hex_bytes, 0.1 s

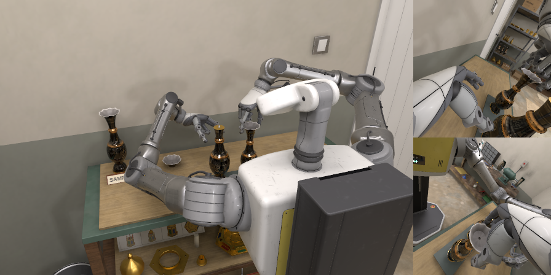R 159 551 1081, 0 100 0, -81 0 -59, 55, tips 11 3 134, 16 99 135, 7 47 80, -11 43 71. L 12 625 1153, 61 54 -58, -63 -11 -77, 86, tips 10 0 134, 25 -102 135, 6 -102 135, -11 -44 71. Base. Camera 1593, -1 48 88, 100 3 0

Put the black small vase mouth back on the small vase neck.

8027FC80080080080078B80080080080080080080080080080080080082272588075C85488E2D6800800800800800800800800800800800800800800800
